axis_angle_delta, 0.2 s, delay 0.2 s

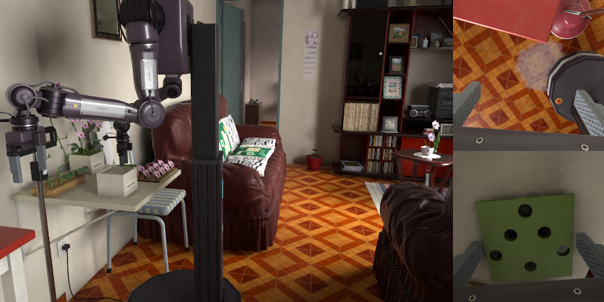R 370 -422 38, 0 0 -100, 15 -99 0, 110. L 342 438 254, 0 0 -100, 0 -100 0, 110. Base. Camera -240 1373 542, 4 -97 -23, -100 -4 0

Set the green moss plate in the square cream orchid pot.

right position: -0.1 0.0 -0.7; rotation: -0.32 -0.93 -0.16 0.1; gripper: 10.6
left position: 0.0 0.0 0.0; rotation: -0.06 -1.00 0.04 0.1
base: 0.0 0.0 0.0
